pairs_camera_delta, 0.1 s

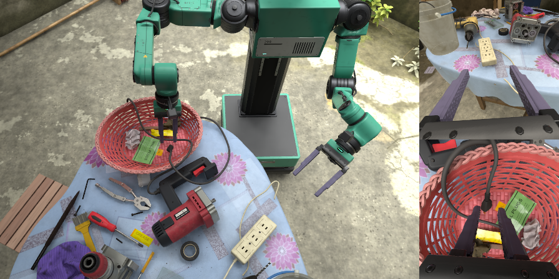R -135 -3 1007, -6 78 63, -98 7 -18, 30. L 283 124 891, -72 69 2, -63 -67 40, 72. Camera 936, 0 -51 -86

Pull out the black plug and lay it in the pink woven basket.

R: position x=+4 y=-30 z=-24 rotation rx=+0.2 ry=+0.0 rz=+0.0 | L: position x=+0 y=+0 z=+0 rotation rx=+0.0 ry=-0.1 rz=-0.1
